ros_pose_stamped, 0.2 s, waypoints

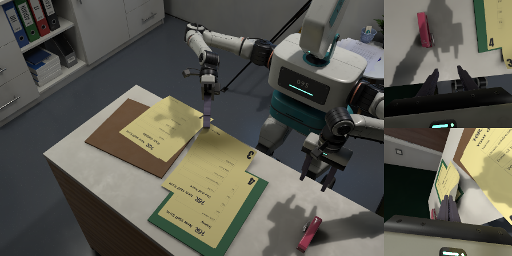R 522 -176 100, 72 52 -46, -37 -27 -89, 2. L 489 229 78, 7 0 -100, 5 -100 1, 60. Base. Camera 1230 355 1026, -52 -44 -73, -63 77 -1
right_pose: {position: {x: 0.5216, y: -0.1756, z: 0.0999}, orientation: {x: -0.759, y: 0.390, z: -0.236, w: 0.464}}
right_gripper: {position: 0.0016}
left_pose: {position: {x: 0.4887, y: 0.2288, z: 0.0778}, orientation: {x: 0.999, y: 0.026, z: 0.037, w: 0.002}}
left_gripper: {position: 0.0599}
base: {forward: 0.0000, left: 0.0000, turn_left: 0.000}

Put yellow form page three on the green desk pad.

right_pose: {position: {x: 0.5138, y: -0.1819, z: 0.0499}, orientation: {x: -0.762, y: 0.390, z: -0.234, w: 0.461}}
right_gripper: {position: 0.0000}
left_pose: {position: {x: 0.4886, y: 0.2290, z: 0.0772}, orientation: {x: 0.999, y: 0.025, z: 0.042, w: 0.001}}
